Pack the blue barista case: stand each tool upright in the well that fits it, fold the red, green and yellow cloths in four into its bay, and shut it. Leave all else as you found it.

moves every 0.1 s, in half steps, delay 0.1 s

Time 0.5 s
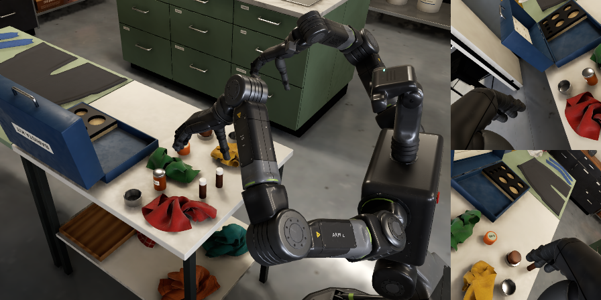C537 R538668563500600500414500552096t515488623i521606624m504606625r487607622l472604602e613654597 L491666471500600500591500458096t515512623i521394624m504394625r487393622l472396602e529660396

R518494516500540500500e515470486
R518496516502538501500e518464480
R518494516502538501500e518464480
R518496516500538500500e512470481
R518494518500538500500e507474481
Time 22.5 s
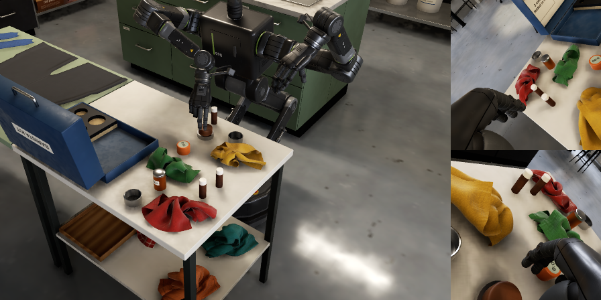C537 R486741612500600500490500400078t515500625i524593626m506594625r490540566l479539559e428663682 L554675572500600500587500549096t515512623i521394624m504394625r487393622l472396602e611682621

R501540504
R499528504
R499512504500500500500
hold
R501498502
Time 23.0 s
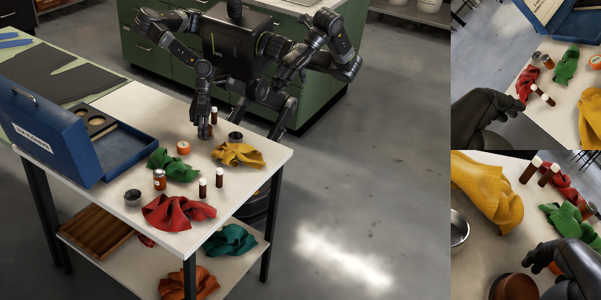C537 R486749612500600500490500400078t515500625i524593626m506594625r490540566l479539559e426671679 L554675572500600500587500549096t515512623i521394624m504394625r487393622l472396602e611682621

hold
R499498502
Rt500504500i500496500m501495500
hold
Rt500504500i500496500m500495500
Rt500504500i500496500m500495500
Ri500496500m500495500
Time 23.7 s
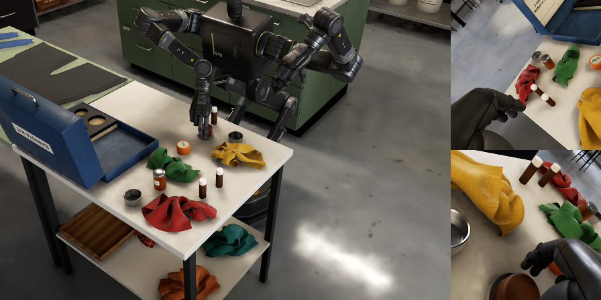C537 R486749612500600500490500400070t515504625i524589626m507589625r490540566l479539559e426671679 L554675572500600500587500549096t515512623i521394624m504394625r487393622l472396602e611682621

Rt500504500i500496500m500495500
Rt500504500i500495500m500495500
Ri500495500m500495500
Rt500503500i500495500m500495500
Rt500504500i500495500m500495500
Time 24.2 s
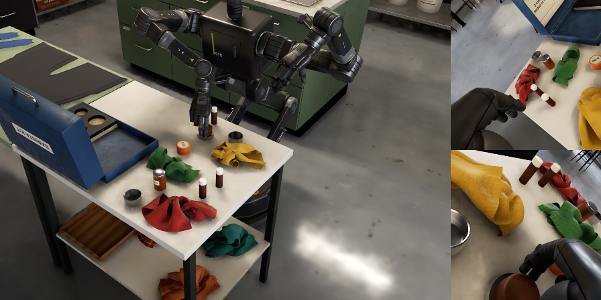C537 R486749612500600500490500400057t515510625i524582626m506581625r490540566l479539559e426671679 L554675572500600500587500549096t515512623i521394624m504394625r487393622l472396602e611682621

Ri500495500m500495500
Rt500504500i500495500m500495500
Rt500504500i500495500m500495500
Ri500498499m500498499
Rt500512498i499495499m500495498r500500497l500500498
Rt501521496i499491498m500492497
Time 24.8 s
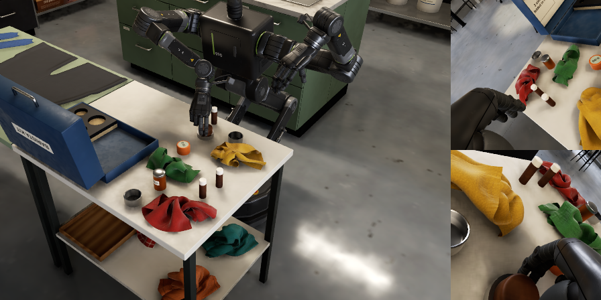C537 R486749612500600500490500401047t515513625i524576625m506575625r490540566l479539559e426671679 L554675572500600500587500549096t515512623i521394624m504394625r487393622l472396602e611682621

Rt501522496i499490498m499490497r500500497l500500497
Rt502523496i499488498m499488497r500500497
Rr500500497l501500498
Ri499488498r500500497l501501498
Rm500489497r500500497l500501498
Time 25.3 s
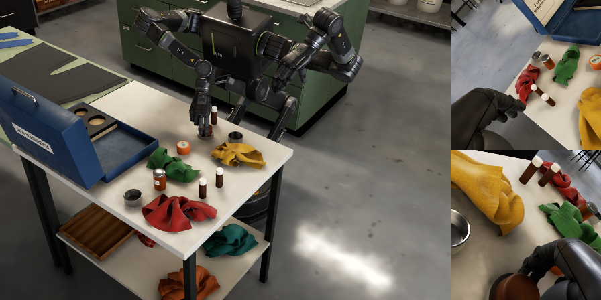C537 R486749612500600500490500400045t515515624i524575625m506574625r490540561l479540555e426671679 L554675572500600500587500549096t515512623i521394624m504394625r487393622l472396602e611682621

R499496502
R499486502r500501497l500500498
R499474502
R499458502
R497448503r499501499l500501499
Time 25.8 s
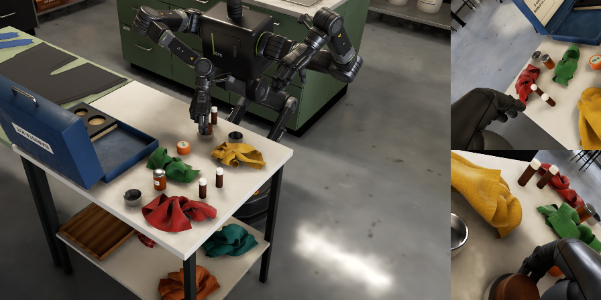C537 R486746612500600500490500400045t515515624i524575625m506574625r491541557l479540552e426670679 L554675572500600500587500549096t515512623i521394624m504394625r487393622l472396602e611682621

R484440504500502500500
R467444505500506500500e485472523
R448454508500510500500r500502499l500501499e475474530 L499496504
R433464508500512500500e470480533
R419478508500512500500e461494534
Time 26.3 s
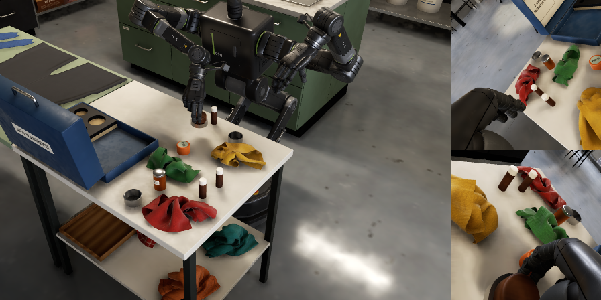C537 R478734613500600500485500401045t515515624i524575625m506574625r490542556l478542551e422664685 L554675572500600500587500549096t515512623i521394624m504394625r487393622l472396602e611682621

R408490509500514500500e456502537
R404496509500514500500e455502541
R404496509500514500500e457504542
R404494509500514500500e459506542
R403496511500516500500e461510541
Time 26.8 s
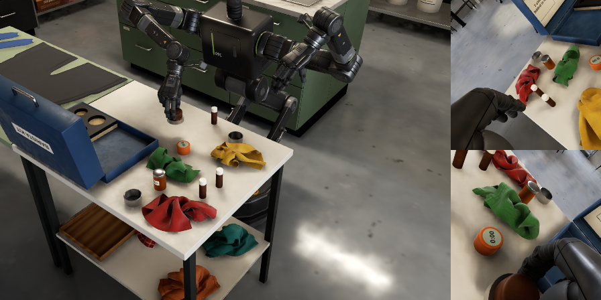C537 R454732614500600500473500404045t515515624i524575625m506574625r490543556l478542551e411663695 L554675572500600500587500549096t515512623i521394624m504394625r487393622l472396602e611682621

R404498509500516500500e465508540
R404496509500514500500e470506537
R404494509500514500500e472504540
R404494509499514502500e475506536
R404496509499514502500e476512533
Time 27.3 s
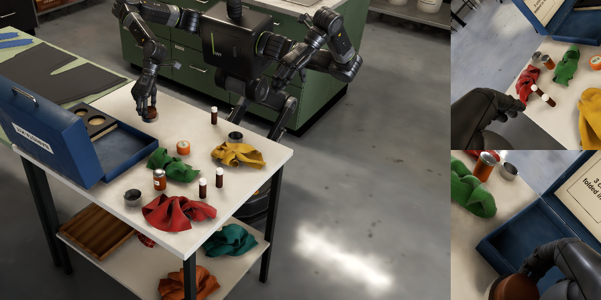C537 R430733616500600500461501408045t515515624i524575625m506574625r490543556l478542551e402665706 L554675572500600500587500549096t515512623i521394624m504394625r487393622l472396602e611682621

R404496508500514500500e478512531
R404496509500514500500e481510530
R401496511500514500500e482514526
R404492509498514501500e486512521
R405498510500516500500e487514517
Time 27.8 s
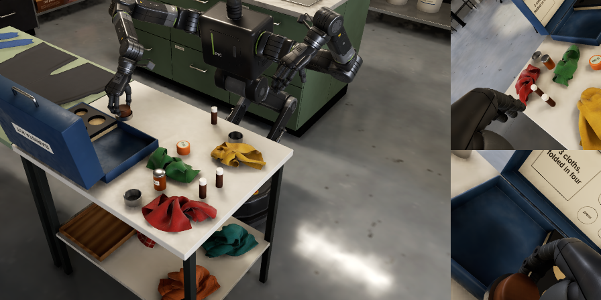C537 R405732618500600500450500413045t515515624i524575625m506574625r490543556l478542551e396669714 L554675572500600500587500549096t515512623i521394624m504394625r487393622l472396602e611682621

R408498509500514500500e490514514
R412502510500512500500e491516510
R426514510e491518508
R442520506
R461522505
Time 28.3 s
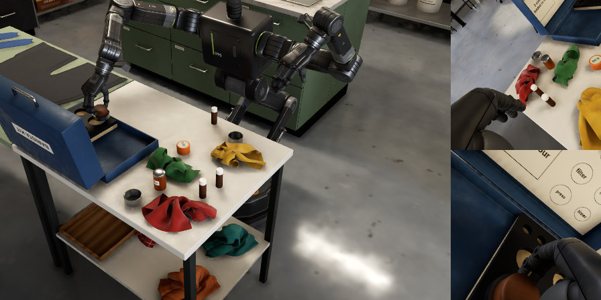C537 R383735619500600501442501419045t515515624i524575625m506574625r490543556l478542551e393673718 L554675572500600500587500549096t515512623i521394624m504394625r487393622l472396602e611682621

R472514504
R484504504498500501500
R495498503
hold
R501496502
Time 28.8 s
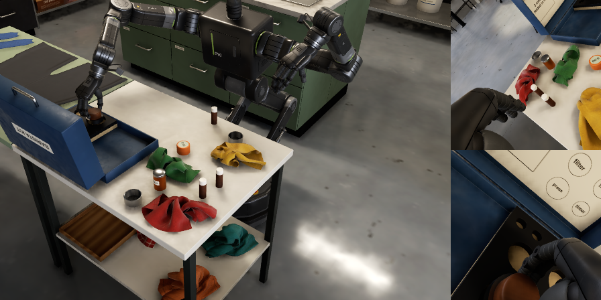C537 R378738619500600500442500419045t515515624i524575625m506574625r490543556l478542551e392676718 L554675572500600500587500549096t515512623i521394624m504394625r487393622l472396602e611682621

hold
R501496502
R503498505
R504498507
R504498507
R503500505
R501504504
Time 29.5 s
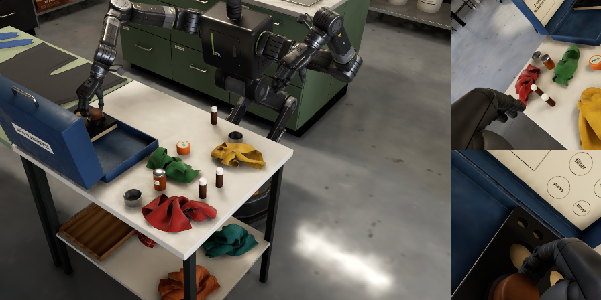C537 R378739620500600500442500419045t515515624i524575625m506574625r490543556l478542551e392676719 L554675572500600500587500549096t515512623i521394624m504394625r487393622l472396602e611682621

R501508504
R501508502
R499508502
R499508502
R499506502
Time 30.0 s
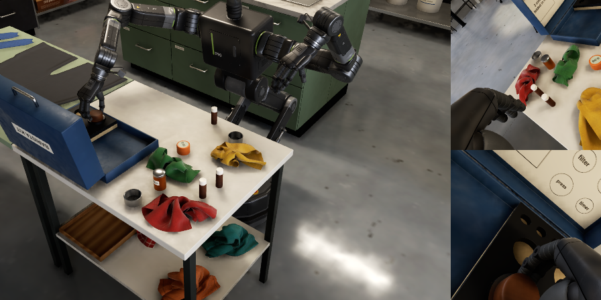C537 R379742620500600500442500419045t515515624i524575625m506574625r490543556l478542551e392677719 L554675572500600500587500549096t515512623i521394624m504394625r487393622l472396602e611682621

hold
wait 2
R501498504t500512499i499494500m500495499
Rt500499500i500499500m500499500
Ri500501500m500501500
Rt500499500i500502500m500501500
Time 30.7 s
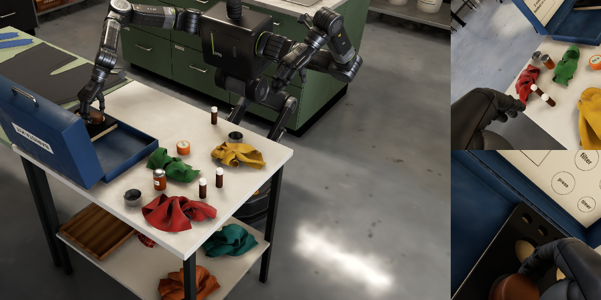C537 R379743620500600500442500419046t515514625i524576626m506574626r490543556l478542551e391678718 L554675572500600500587500549096t515512623i521394624m504394625r487393622l472396602e611682621

Rt500499500i500502500m500502500
Rt500498500i500503500m500503500
Rt500493500i500508500m500510500r500498504l500498503
Ri500509500m500511500r500499504l500499503
R499498502t500496500r500498507l501498505
Rl500499503
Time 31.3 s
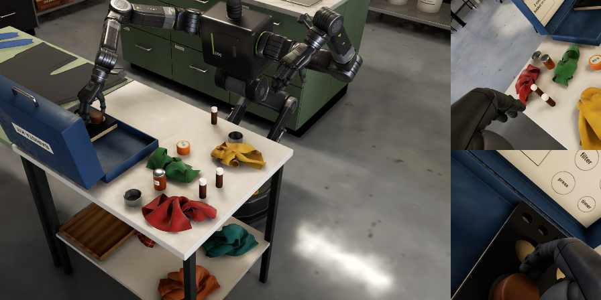C537 R379743620500600500442500419063t515507625i524585626m506584626r490542559l478541553e391678719 L554675572500600500587500549096t515512623i521394624m504394625r487393622l472396602e611682621

R499498502r500500503l500500503
Rr500500502l500500502
Rt500501500r500500502
Rl501500501
Rr500500501l501500501
R499496502
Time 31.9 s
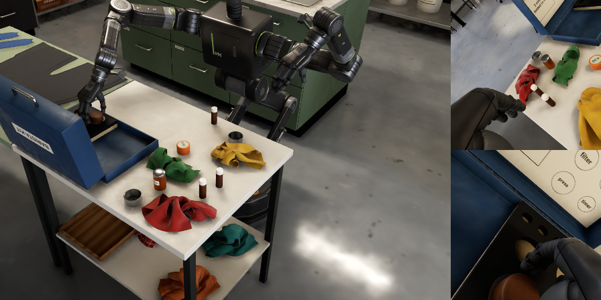C537 R379743620500600500442500419066t515506625i524587626m506588626r490541565l479540558e391678718 L554675572500600500587500549096t515512623i521394624m504394625r487393622l472396602e611682621

R499486502l500499501
R499474502
R501456502e505476504
R506450502l500500501
R528450491500496500500
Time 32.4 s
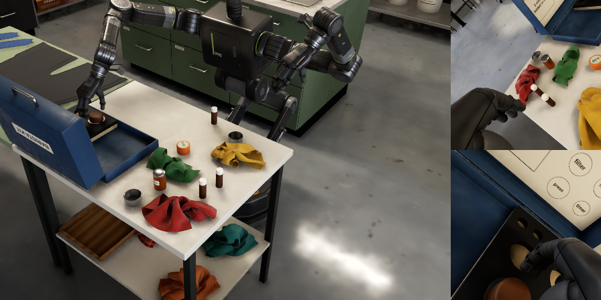C537 R379737620500600500442500419066t515506625i524587626m506588626r490541566l478539559e392676719 L554675572500600500587500549096t515512623i521394624m504394625r487393622l472396602e611682621

R554462480500490500500
R577476472500486500500
R586490469500484500500e519486464
R594496465500484500500e524484459
R595496465501484498500
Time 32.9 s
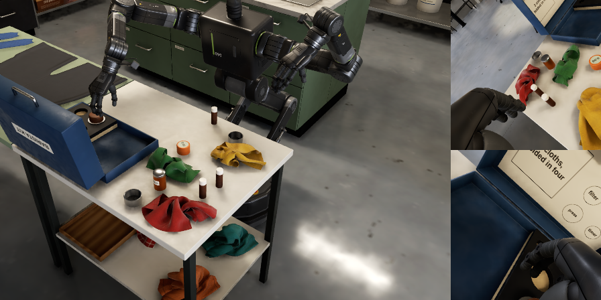C537 R395731614500600500450500413066t515506625i524587626m506588626r490541566l478539560e395671714 L554675572500600500587500549096t515512623i521394624m504394625r487393622l472396602e611682621

R595496465501484498500
R595498465500484500500
R595500465500482500500e533494451
R595498465500482500500
R594498465498484499500
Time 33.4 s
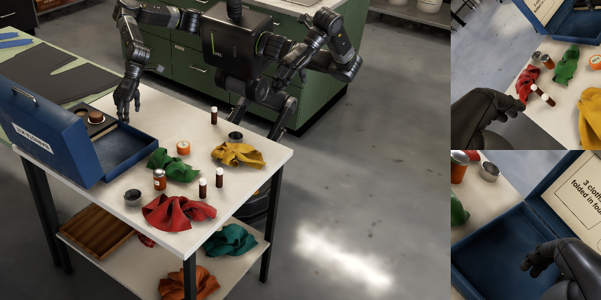C537 R420731604500600501464501407066t515506625i524587626m506588626r490541566l478539560e402669703 L554675572500600500587500549096t515512623i521394624m504394625r487393622l472396602e611682621

R594498465498484499500
R594498465500484500500e546500449
R595496465500482500500e550498450
R595496465498482499500e551500452
R595500465498484499500
